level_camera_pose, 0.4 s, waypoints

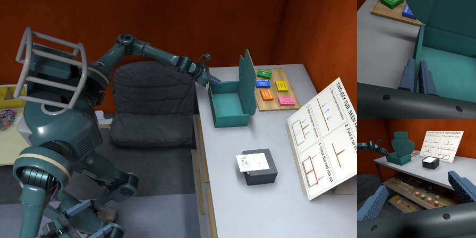R -237 918 453, 75 11 65, 66 -18 -73, 110. L 194 1098 1233, 81 58 6, 7 0 -100, 9. Base. Camera 1972, 0 74 67, 100 0 0
R441729363575511565566482427110 L548774558581558506507500400009 B500500500

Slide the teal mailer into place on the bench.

L548774544581558506507500400007
